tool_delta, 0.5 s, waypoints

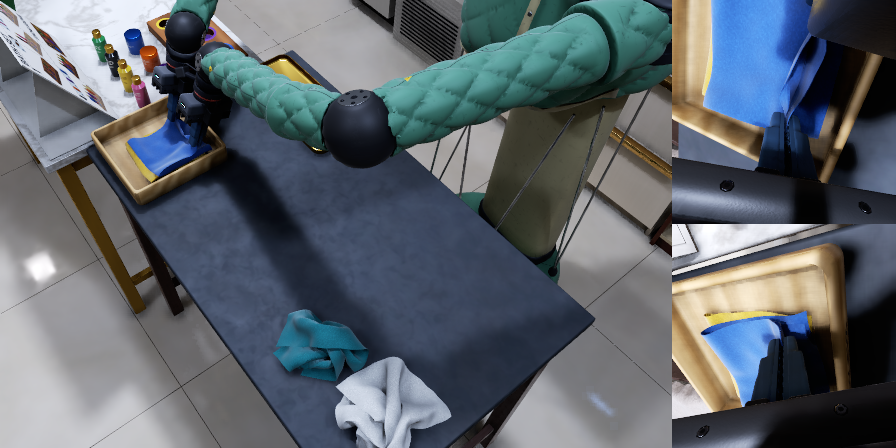R -386 1054 1078, -27 92 -30, 73 40 55, 2. L -321 1047 992, -35 92 -19, 72 40 57, 2. Base. Camera 1104, 0 81 58, 100 0 0

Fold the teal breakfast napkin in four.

R492483446489500501525 L496483447489500499525 B500500500
